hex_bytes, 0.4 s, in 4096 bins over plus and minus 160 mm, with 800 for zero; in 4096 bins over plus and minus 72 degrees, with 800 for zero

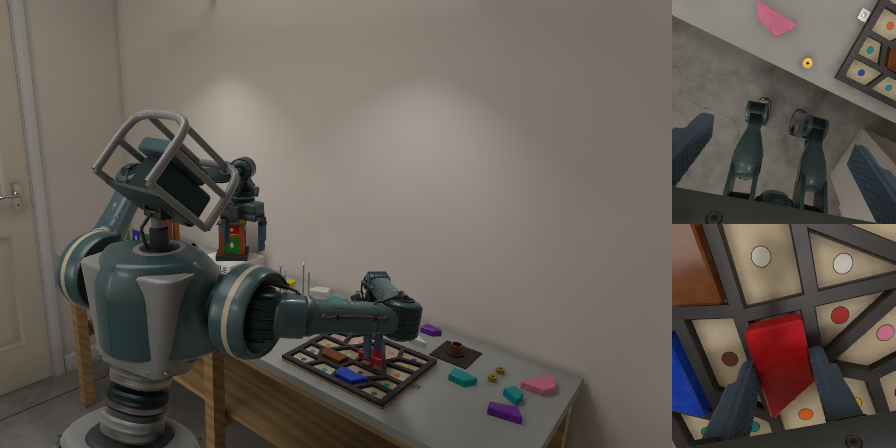R 133 719 1286, 0 100 -1, 63 1 78, 41. L -243 429 1344, 0 100 0, 90 0 -45, 110. Base. Camera 764, 1 26 97, 100 -4 0

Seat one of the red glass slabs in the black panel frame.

7F48028218008007F7B65800800800800800800000800800800
